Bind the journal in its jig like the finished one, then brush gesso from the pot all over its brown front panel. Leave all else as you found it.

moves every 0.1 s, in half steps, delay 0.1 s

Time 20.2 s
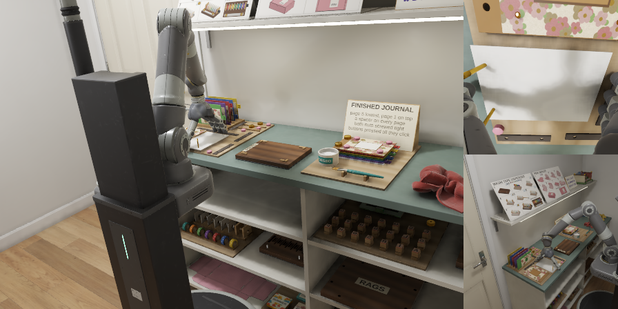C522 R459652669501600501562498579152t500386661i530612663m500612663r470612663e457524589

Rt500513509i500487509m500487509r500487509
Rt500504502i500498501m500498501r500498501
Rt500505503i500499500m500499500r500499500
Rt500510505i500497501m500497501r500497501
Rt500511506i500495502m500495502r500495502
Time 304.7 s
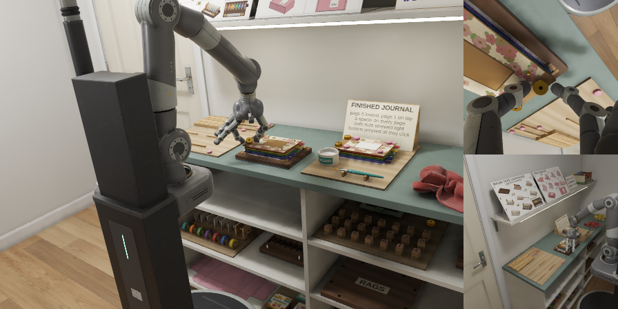C522 R508637619495597526400496497032t500471676i530625657m500527678r470622659e452511548

Rt500506500m500494500r500503497
Rt500506500m500494500
Rt500506500m500499500
Rt500503499
Rt500503499i500498501m500493498r500503497
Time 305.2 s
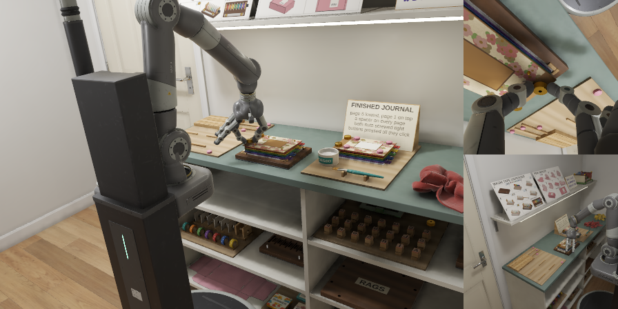C522 R508636619495597526400496497021t500477677i530625657m500520679r470621661e452511548

Rt500506498i500493506m500488496r500500499
Rt500507497i500493506m500486495r500495504
Ri500492506r500494505
Ri500492506r500494504
Rt500507498i500492506r500496503
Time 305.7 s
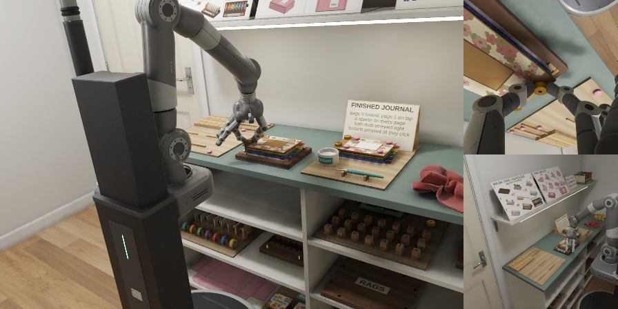C522 R508637619495597526400496497018t500478676i530617663m500519678r470614666e452511548

Ri500492505r500497502
Ri500492505r500495503
Rt500505498i500495503m500491497r500498501
Rt500502499i500502499m500497499r500501499
Rt500499500i500505497m500501500r500504498
